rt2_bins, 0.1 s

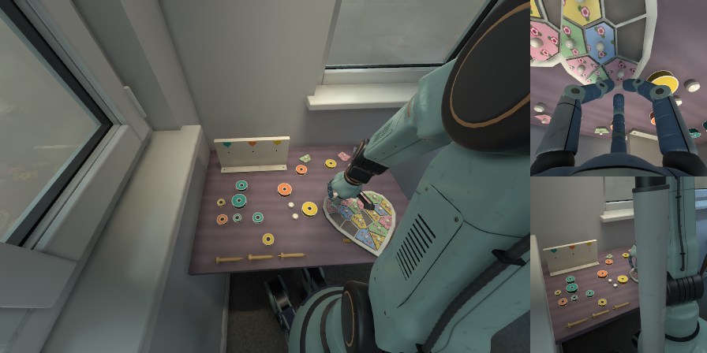R 273 -176 62, 11 -1 -99, 37 93 3, 16, tips 0 -16 146, 14 7 146, -14 9 147. Base. Camera 52 184 632, 57 -21 -79, -35 -94 0

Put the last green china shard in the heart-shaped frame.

0 144 126 130 129 128 103 224 128 128 128 128 128 128 128 128 128 128 128 128
